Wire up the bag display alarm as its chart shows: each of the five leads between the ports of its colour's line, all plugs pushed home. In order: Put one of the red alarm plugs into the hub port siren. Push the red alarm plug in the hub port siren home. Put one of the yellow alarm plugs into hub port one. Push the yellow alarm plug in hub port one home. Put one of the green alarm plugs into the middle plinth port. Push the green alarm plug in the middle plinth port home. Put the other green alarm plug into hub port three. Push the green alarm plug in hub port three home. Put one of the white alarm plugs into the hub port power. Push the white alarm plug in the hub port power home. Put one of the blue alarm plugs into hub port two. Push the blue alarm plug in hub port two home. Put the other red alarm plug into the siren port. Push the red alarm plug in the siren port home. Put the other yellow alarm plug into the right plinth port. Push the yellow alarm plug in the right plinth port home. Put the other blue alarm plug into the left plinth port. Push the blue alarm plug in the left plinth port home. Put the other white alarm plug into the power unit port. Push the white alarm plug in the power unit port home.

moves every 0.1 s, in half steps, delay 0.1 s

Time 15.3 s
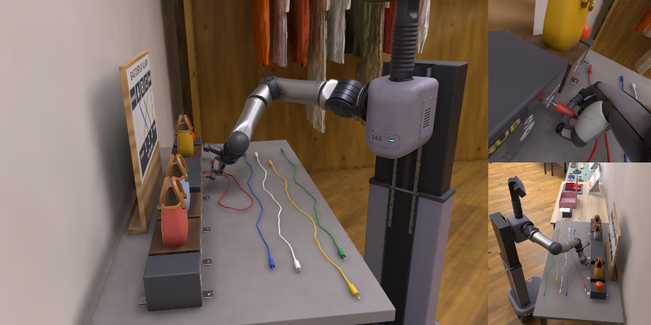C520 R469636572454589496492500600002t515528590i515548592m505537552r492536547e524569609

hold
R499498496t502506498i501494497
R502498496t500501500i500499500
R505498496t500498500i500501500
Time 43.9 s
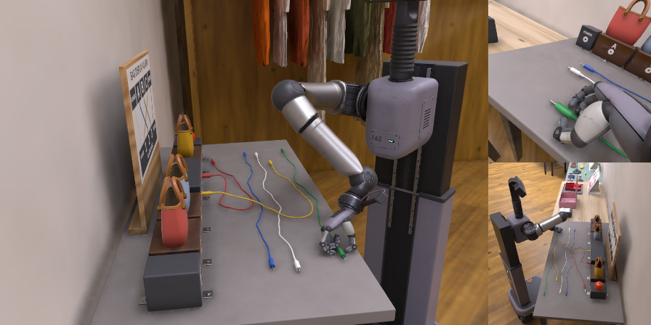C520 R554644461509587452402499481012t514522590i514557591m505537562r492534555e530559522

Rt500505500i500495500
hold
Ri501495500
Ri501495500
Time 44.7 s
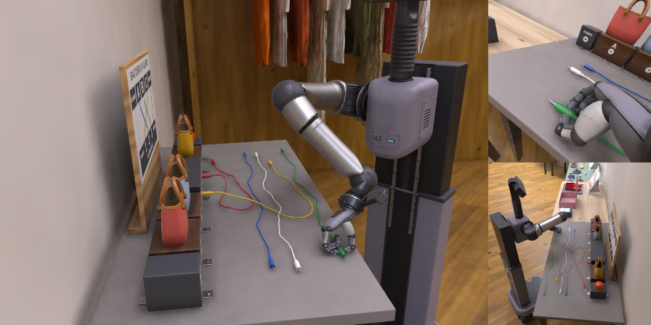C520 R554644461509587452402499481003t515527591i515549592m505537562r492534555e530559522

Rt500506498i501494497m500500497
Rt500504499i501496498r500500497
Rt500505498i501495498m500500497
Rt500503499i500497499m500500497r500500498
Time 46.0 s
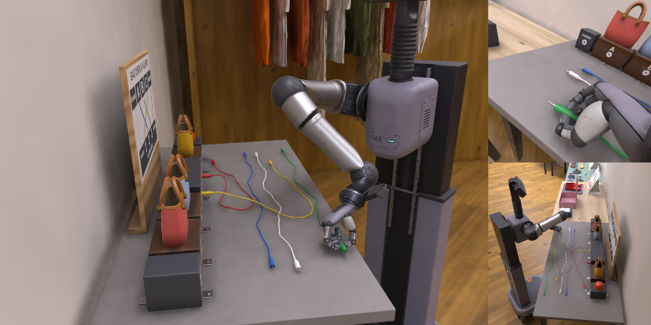C520 R555638461509587452402499481003t515527590i515547592m505537557r492535550e530554524

R506468500
hold
hold
hold
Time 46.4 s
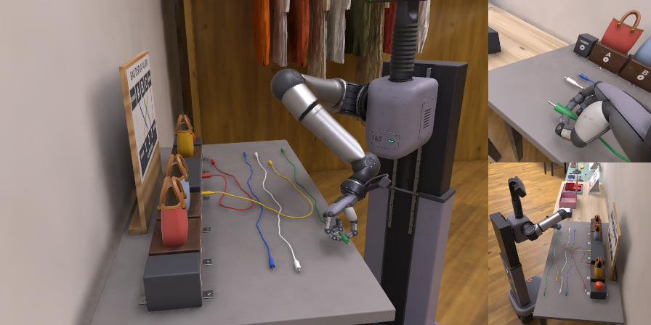C520 R555634461509587452402499481003t515527590i515547592m505537557r492535550e530552525

hold
R493478504500504500500t500505498i501495497m500500499
R481460511500512500500t500506498m500500498r500501499e488476526
R453452525502530499500i501494497r500501498e483476536
R429458540503550500500t501506498m500500498e479482537
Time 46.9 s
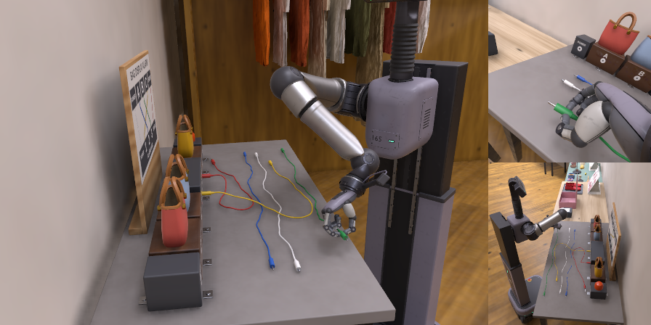C520 R553630462506587452401500486002t514527590i515547591m505537555r492535549e529549528

R408472550503564500500r500501498
R401482554503572500500
R397490555503576500500t501507497i501493496m500501499
R397494558504576499500t501508497
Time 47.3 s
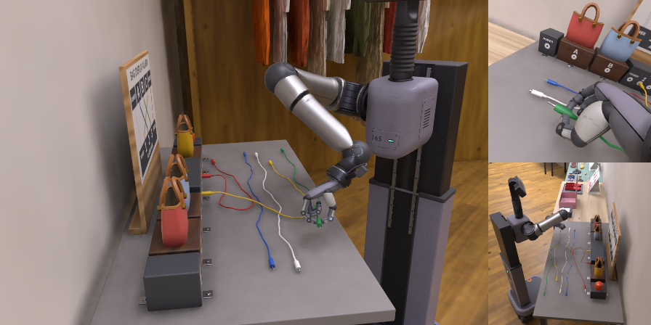C520 R537626470490588454402500522002t514527590i515547592m505537554r492536547e525548533

R397498558504576499500t501507497m500501499
R397500558504576499500t501506498i501495497
R395500556503576500500
R395500556503576500500
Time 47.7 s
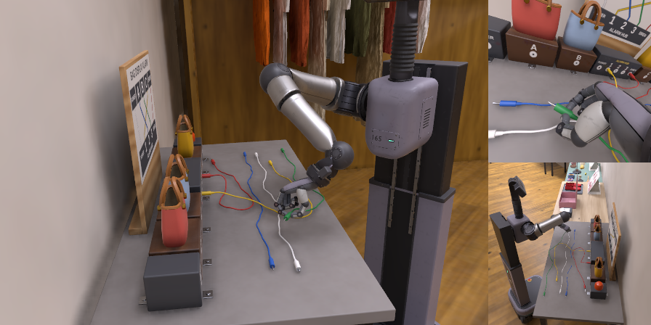C520 R520626480473589463419500559002t514528590i515547592m505538553r492536547e522550537

R395500556502576499500
R395502556502576499500
R395506553503576497500
R394510552503576497500
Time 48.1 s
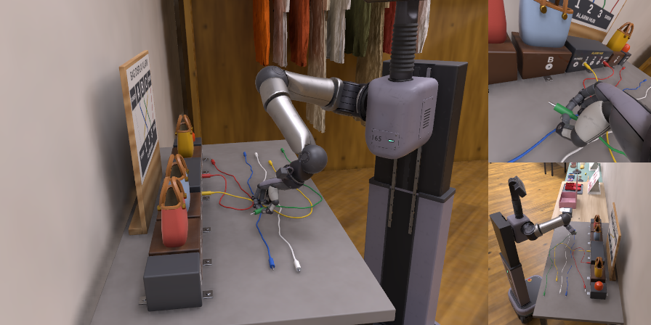C520 R503627489462590478450500586002t514528590i515547592m505538553r492536547e520552541

R394518549502576499500
R399526545502572499500i501494497
R413538533500552500500t501507497i501493496
R433544521500530500500t502509496i502492495
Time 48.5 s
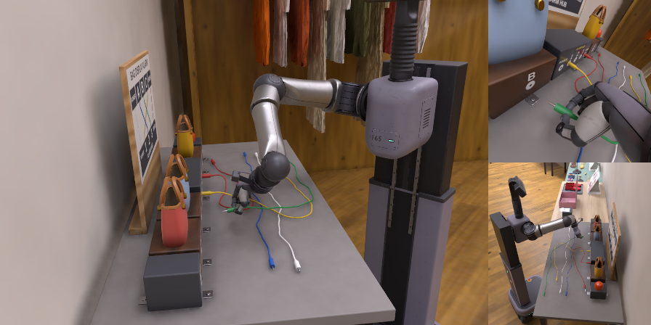C520 R487631496458591494486500599002t514528590i515547592m505538553r492536547e518559540

R461536510t502510496i502491495
Rt502511495i502490494
R496508501t501507497i500493496
Rt501505498i500494497
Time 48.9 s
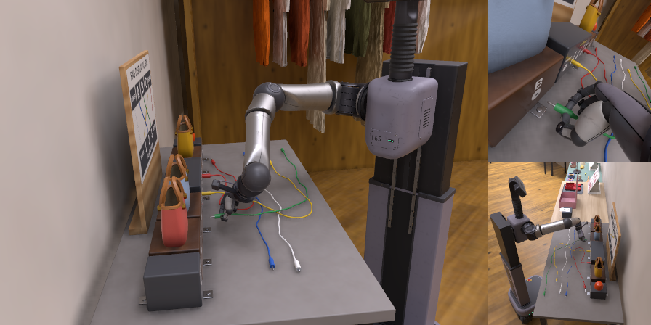C520 R482636498458591496491500600001t515528590i516547592m505538553r492536547e518563539

hold
hold
hold
hold
hold
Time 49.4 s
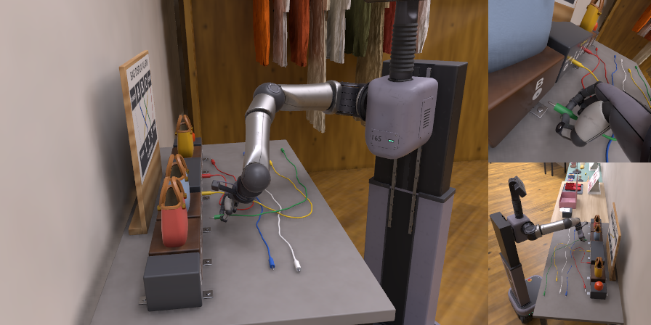C520 R482636498458590496491500600002t515528590i516547592m505538553r492536547e518563539

R504496499
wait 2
R492496497500500506500
R480496496499500511500
R473496497
R473496497
R475498498
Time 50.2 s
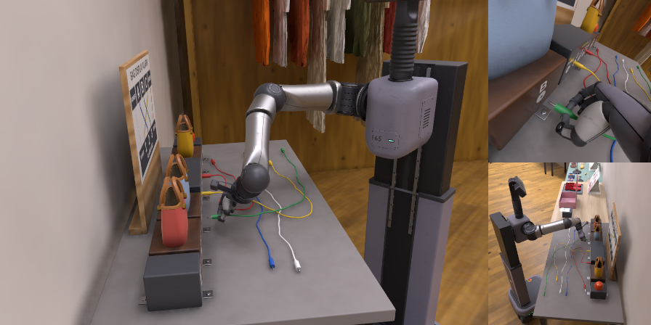C520 R479635497454589496491500600002t515528590i516547592m505538553r492536547e518563538

R476498497500500503500
R476500497
R478498496
R482500497
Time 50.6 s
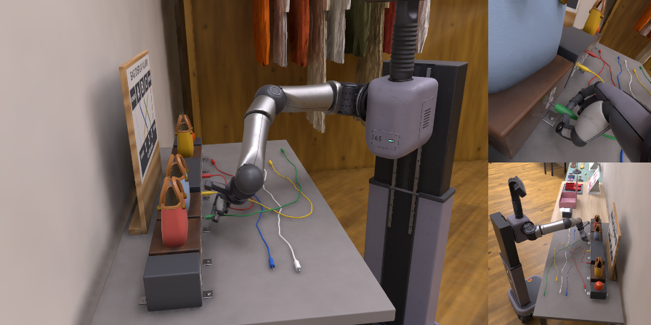C520 R475635497453588496491500600002t515528590i516547592m505538553r492536547e519565537

R487498498t501507497i501493496
Rt502508496i502491495
Rt502510496i502490495
Rt502510495i502489493
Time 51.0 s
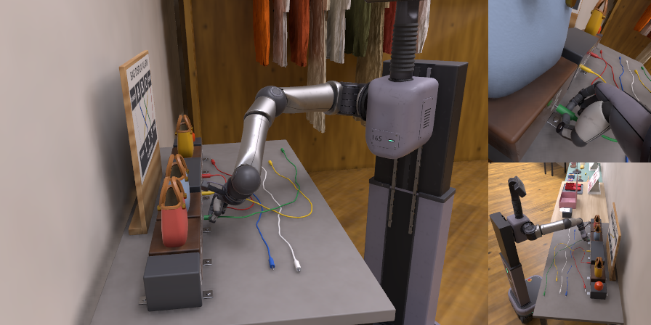C520 R474635497453588496491500600002t514528590i516548592m505538553r492536547e519565537

Rt502511495i501487492
Rt502509496i501490494
R502498499t501503499i501496498
R506496498t500499500i500501500
R509496498t500497500i500502500
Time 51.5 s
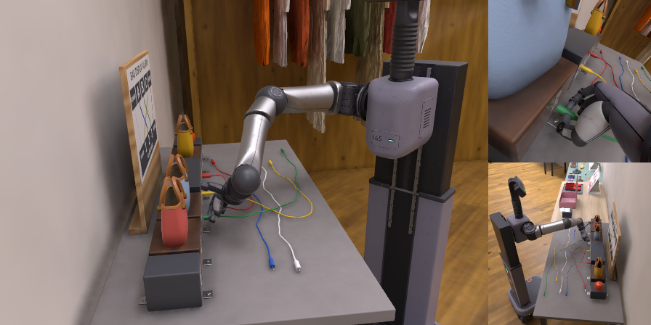C520 R473635497453588496491500600002t514528590i516548592m505538553r492536547e519565537

R513498500t500496500i500503500
R525500502t500495501i500504500
R535502504t500497500i499506499m500499504r500498504e496496511
R531500505i499504499m500500505r500499504e495498510
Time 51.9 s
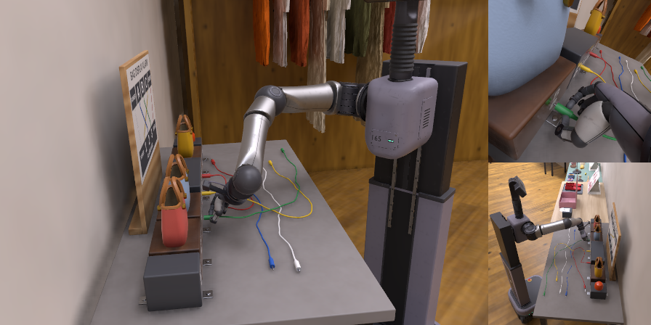C520 R475635496453588496491500600009t514524590i516552592m505538553r492536547e519564537

R521500503m500500505r500499505e497500508
Rt500500501i499500500m500500505r500499504
Rt501503501i500496500m500499505r500499504
Rt501504500i500495500
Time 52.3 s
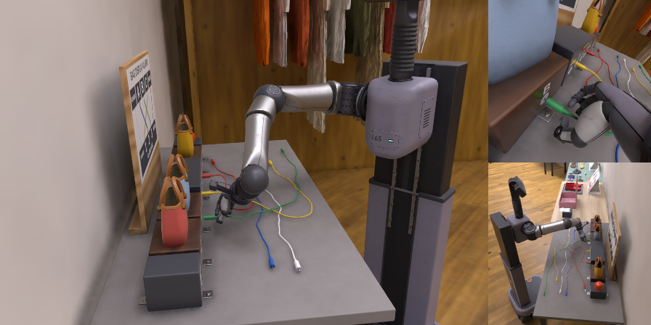C520 R478636497453588496491500600010t514523590i515555592m505537560r492534553e518564538

Rt500504500i500495500
Rt500503500i500495500
Ri501495500
Rt500502500i501495500
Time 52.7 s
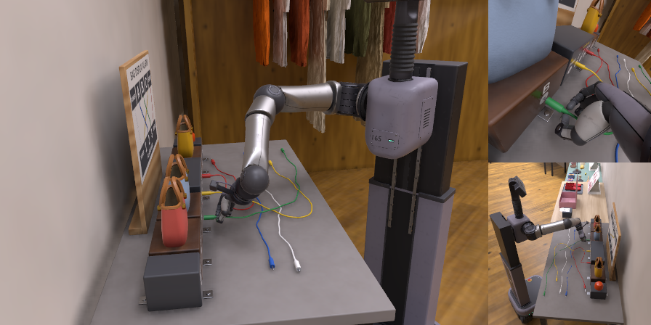C520 R478636497453588496491500600002t515528591i515549592m505536562r492534555e518564538

Rt500503500i501495500
Rt500504500i500496500
Rt500500499i500499499
Rt501504498i501495497m500500499
